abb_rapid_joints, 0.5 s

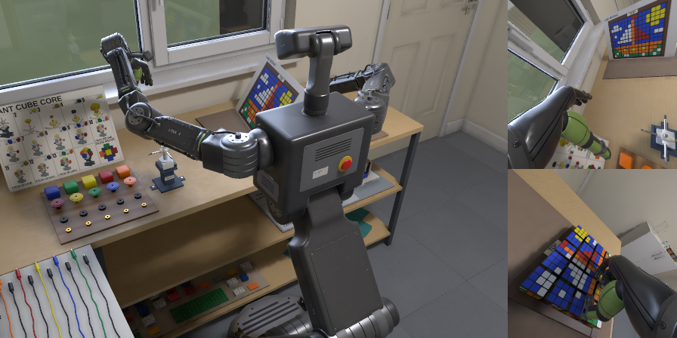R joints 89 54 -124 62 69 -71 109, 498 -572 50, -8 0 -100, 0 -100 0, 19, tips 16 23 107, 17 70 108, 6 43 74, -10 40 66, -21 39 59. L joints 86 29 -43 47 77 -89 -35, 652 254 339, 0 -1 -100, -67 74 -1, 96, tips 15 12 123, 21 -106 124, 4 -106 125, -13 -107 122, -28 -104 102. Torso joints 409. Base. Camera -831 734 1086, 69 -44 -58, -52 -85 3
T_ROB_R: MoveAbsJ [88.7,53.7,-123.8,62.0,68.6,-71.5,109.0], vmax, fine, tool0;
T_ROB_R: g_MoveTo 18.6;
T_ROB_R: Set_thumb [16.4,23.0,106.6];
T_ROB_R: Set_index [16.9,70.0,107.7];
T_ROB_R: Set_middle [6.3,43.3,74.2];
T_ROB_R: Set_ring [-9.9,40.2,65.7];
T_ROB_R: Set_little [-21.0,39.2,59.5];
T_ROB_L: MoveAbsJ [86.5,28.7,-43.0,46.8,76.7,-88.5,-34.8], vmax, fine, tool0;
T_ROB_L: g_MoveTo 96.0;
T_ROB_L: Set_thumb [15.1,12.0,123.1];
T_ROB_L: Set_index [21.1,-105.7,124.2];
T_ROB_L: Set_middle [4.0,-106.2,125.3];
T_ROB_L: Set_ring [-12.5,-106.9,121.5];
T_ROB_L: Set_little [-28.1,-104.4,102.2];
Set_torso [409.5];
Set_base [0.0,0.0,0.0];

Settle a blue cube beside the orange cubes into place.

T_ROB_R: MoveAbsJ [88.9,54.4,-123.7,62.9,67.9,-70.9,110.0], vmax, fine, tool0;
T_ROB_R: g_MoveTo 2.9;
T_ROB_R: Set_thumb [16.6,28.2,105.3];
T_ROB_R: Set_index [18.0,63.6,105.7];
T_ROB_R: Set_middle [6.3,43.4,69.4];
T_ROB_R: Set_ring [-9.9,40.1,60.1];
T_ROB_R: Set_little [-21.3,39.3,55.1];
